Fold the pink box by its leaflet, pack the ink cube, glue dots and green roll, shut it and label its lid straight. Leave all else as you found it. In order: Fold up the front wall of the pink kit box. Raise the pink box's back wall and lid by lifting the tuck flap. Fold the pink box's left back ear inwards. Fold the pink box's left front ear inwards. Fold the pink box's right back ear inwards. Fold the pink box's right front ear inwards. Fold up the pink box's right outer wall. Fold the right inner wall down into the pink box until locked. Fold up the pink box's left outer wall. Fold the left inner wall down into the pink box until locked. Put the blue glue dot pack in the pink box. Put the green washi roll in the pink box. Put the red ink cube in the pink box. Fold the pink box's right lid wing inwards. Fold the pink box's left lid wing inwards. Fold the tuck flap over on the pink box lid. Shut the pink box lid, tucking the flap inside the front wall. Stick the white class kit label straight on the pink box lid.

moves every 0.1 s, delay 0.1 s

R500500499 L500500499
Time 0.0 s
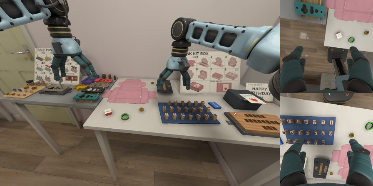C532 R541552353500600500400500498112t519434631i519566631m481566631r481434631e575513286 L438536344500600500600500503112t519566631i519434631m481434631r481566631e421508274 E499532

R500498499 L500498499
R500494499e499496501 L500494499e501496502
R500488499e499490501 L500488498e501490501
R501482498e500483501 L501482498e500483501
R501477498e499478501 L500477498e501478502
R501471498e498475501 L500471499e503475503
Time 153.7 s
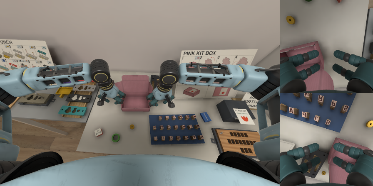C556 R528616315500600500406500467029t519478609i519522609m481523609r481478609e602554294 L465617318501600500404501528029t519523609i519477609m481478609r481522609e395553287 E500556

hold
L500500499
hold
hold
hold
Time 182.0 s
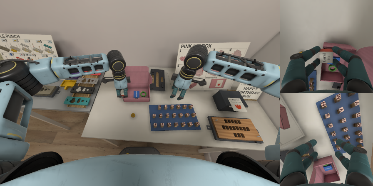C556 R552609326500600500467500406047t519468630i519532631m481532631r481468631e615551282 L480618335499600498492502600028t519522631i519478631m481477631r481522631e413553300 E500556

hold
Lt500494498i500510497m500510497r500490497
L498500499t500496499i500508498m500508498r500492498
hold
hold
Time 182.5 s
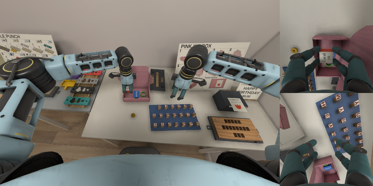C556 R552608326500600500467500406047t519468630i519532631m481532631r481468631e615551282 L485619340500600500499500600028t519522631i519477631m481477631r481522631e419554303 E500556

Lt500495499
L499500499
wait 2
L499509503
L500519507
L500529507e509512502
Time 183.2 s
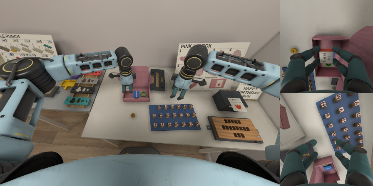C556 R552609326500600500467500406047t519468630i519532631m481532631r481468631e615551282 L485619341500600500499500600029t519522631i519477631m481477631r481523631e419554302 E500556

L500532505m500509497r500491497e509511502
L499532502t500494498i500510497m500510497r500489497
L499530501t500493498i500512496m500512496r500488496
L499524500r500487496
L499518499t500496499i500508498m500508498r500491497
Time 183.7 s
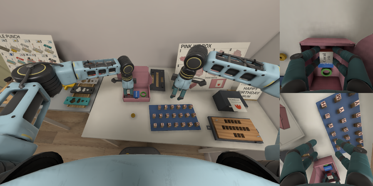C556 R552609326500600500467500406047t519468630i519532631m481532631r481468631e615551282 L485633343500600500499500600028t519522631i519478631m481477631r481523631e422559303 E500556

L499510499
hold
hold
hold
Rt500504500i500495500m500495500r500505500 Lt500497500i500504499m500505499r500495499
Lt500501500i500501500m500501500r500501500
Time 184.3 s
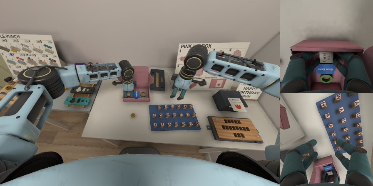C556 R552609326500600500467500406047t519468630i519532631m481532631r481468631e615551282 L485637343500600500499500600029t519522631i519477631m481477631r481523631e423562303 E500556

Ri500495500 Lt500502500i500498500m500498500r500502500
Rt500504500i500495500m500495500r500504500 Lt500504500i500496500m500496500r500504500
Ri500495500m500495500r500504500 Li500496500m500496500
Rt500504500r500504500 Lr500503500
Rt500499500i500499500m500499500r500501500 Lt500502500i500497500m500497500r500503500
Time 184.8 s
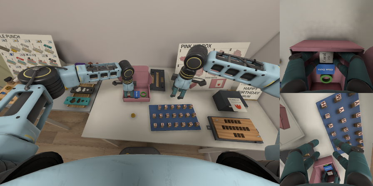C556 R552609326500600500467500406034t519474630i519524631m481524631r481475631e615551282 L485637343500600500499500600034t519526631i519475631m481474631r481525631e423562303 E500556

Rt500503500i500494499m500495499r500505499 Lt500502500i500497500m500497500r500503500
Ri500499500m500499500r500502500 Lt500502500i500497500m500497500r500503500
Ri500496499m500496499r500504499 Lt500502500i500497500m500497500r500503500
Rt500501501i500502501m500501501r500500501 Lr500503500
Rr500499501 Lr500503500
hold
Ri500501500 Lr500503500
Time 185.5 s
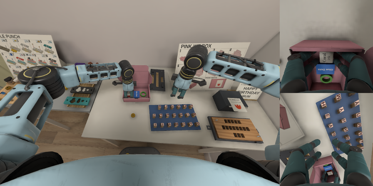C556 R552609326500600500467500406029t519478631i519522631m481522631r481478631e615551282 L485637343500600500499500600039t519528631i519472631m481472631r481527631e423562303 E500556

L500493499
L500480499
L500467498
L500458496t500499500i500501500m500501500r500500499
L500457491505500500500i500501500r500499500
L501458484514500500500t499500500m500501500
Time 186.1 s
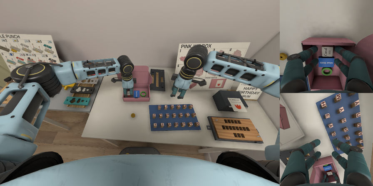C556 R552609326500600500467500406029t519478631i519523631m481523631r481477631e615551282 L485629343500600500499500600041t519528631i519471631m481471631r481530631e421558303 E500556

L502463478524500500500t500501500e477477492
L503468475531500501500t500501500e479478492
R487491501500497500500 L503473475534500501500e487481494
R465477506500492500500 L504476476536500501500
R445463511500488500500e460485539 L503481480530500500500i500499500
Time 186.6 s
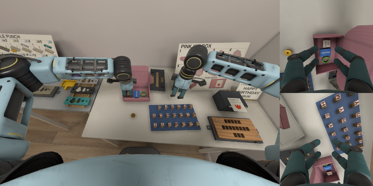C556 R551608326500600500467500405029t519478631i519523631m481523631r481477631e614551283 L486613336499594534499466594040t519528631i519472631m481472631r481529631e413549300 E500556

R433456513500486500500e449479543 L502488487
R429454513500485500500e443477540 L500495494507500499500
R429454513500485500500e438478535
R431455515501485500500e435480529
R434458519501486501500e434480522
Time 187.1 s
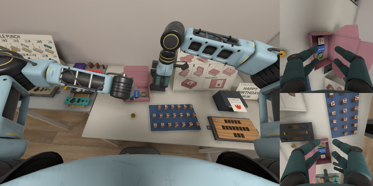C556 R525591332500600499487499401029t519478631i519523631m481523631r481477631e594543299 L487608331499582557498443582041t519528631i519471631m481472631r481529631e413547300 E500556

R441468527501489501500e434484516
R452482539501493501500e436491511
R464495548e440497506
R473504555502498501500e440501502
R482506547
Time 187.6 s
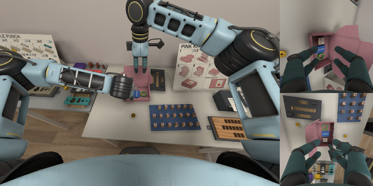C556 R501579345500600498501498400029t519478631i519523631m481523631r481477631e566537306 L487608331499582557498443582041t519528631i519471631m481472631r481529631e413547300 E500556

R491505529
hold
R502501503502501500500
R503500500
hold
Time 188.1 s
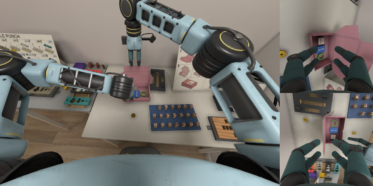C556 R496581357500600500502500400029t519478631i519523631m481523631r481477631e553537305 L487608331499582557498443582041t519528631i519471631m481472631r481529631e413547300 E500556

hold
hold
hold
R502499498 L501499499
hold
hold
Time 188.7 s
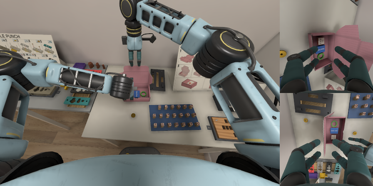C556 R497581357500600500502500400029t519478631i519523631m481523631r481477631e553537305 L487608331499582557498443582041t519528631i519471631m481472631r481529631e413547300 E500556

hold
R502515500t500501500i500499500m500499500r500501500 Lt500496500i500505500m500505500r500496500
R502531501500501500500t500505498i500494498m500493498r500506498
R502543501t500503500i500497500m500497500r500503500 Lt500496500m500504500r500496500
R501545500t500503499i500495499m500495499r500505499 Lt500497499i500505499m500505499r500495499
R500544499499500500500t500499501i500501501m500501501r500499501 Lt500499500i500501500m500501500r500499500
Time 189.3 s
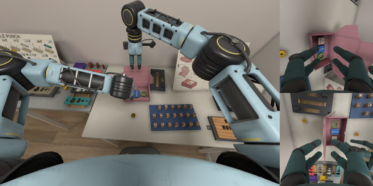C556 R497589358500600500501500400023t519481630i519519630m481519631r481481630e554541306 L487608331499582557498443582033t519525631i519475631m481476631r481525631e413547300 E500556

R500541498i500501500m500501500r500499500 Lt500498499i500505499m500504499r500496499
R500529498i500501501 Lt500500501i500499501m500499501r500501501
Rm500501500
Lt500501501
Li500499500
